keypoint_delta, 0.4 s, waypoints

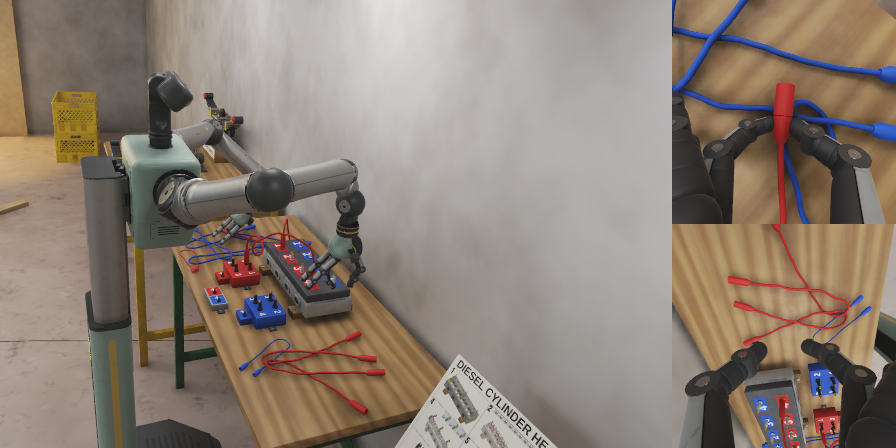R 83 734 1367, 0 100 -1, -94 -1 -33, 33, tips 0 -26 145, 23 102 129, 0 25 146, -23 102 129. L -358 995 2232, -44 86 27, 49 -3 87, 10, tips 0 13 142, 23 -95 136, 0 -15 145, -23 -93 137. Base. Camera 1026, 3 38 92, 100 -9 0

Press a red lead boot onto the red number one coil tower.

R500500500t500499500i500500501m500500500r500500500 L500486500495500491505500509t500465476i500509506m500554452r500508505 B500500500
